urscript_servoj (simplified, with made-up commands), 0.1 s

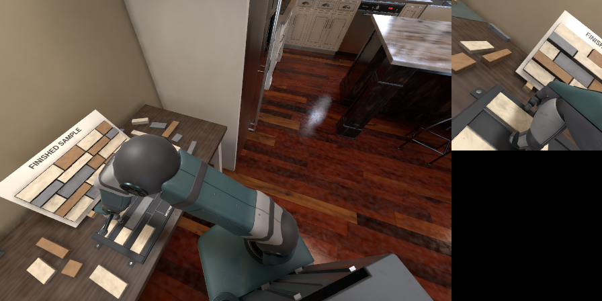R joints -59 42 106 -6 11, 349 517 852, -9 8 -99, 64 77 0, 32, tips 15 14 124, 15 79 125, 7 43 74. Torso joints 629. Base. Camera 10 149 1573, 57 -20 -80, -33 -94 0
servoj([-1.0258, 0.7347, 1.8551, -0.1055, 0.1897])
rq_move(169)
set_thumb([0.015, 0.014, 0.124])
set_index([0.015, 0.079, 0.125])
set_middle([0.007, 0.043, 0.074])
set_torso([0.629])
set_base([0.000, 0.000, 0.0000])

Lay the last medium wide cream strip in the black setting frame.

servoj([-1.0261, 0.7245, 1.8572, -0.0974, 0.1899])
rq_move(170)
set_middle([0.007, 0.044, 0.074])
set_base([0.000, 0.000, -0.0002])
